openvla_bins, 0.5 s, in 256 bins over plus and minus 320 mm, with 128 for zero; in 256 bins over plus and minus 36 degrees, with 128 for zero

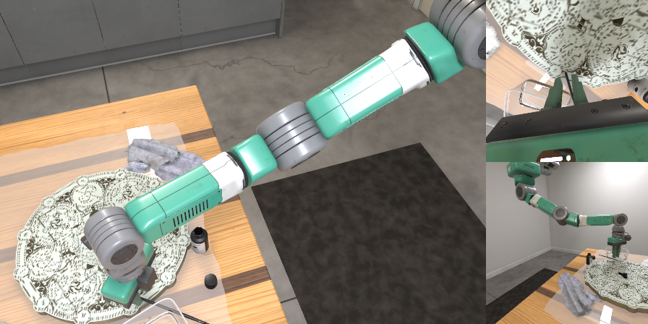R -205 258 859, -1 63 78, 32 -74 60, 19. Base. Camera 884, 1 -63 -78

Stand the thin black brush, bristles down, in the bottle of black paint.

128 132 133 128 128 128 44 128 128 128
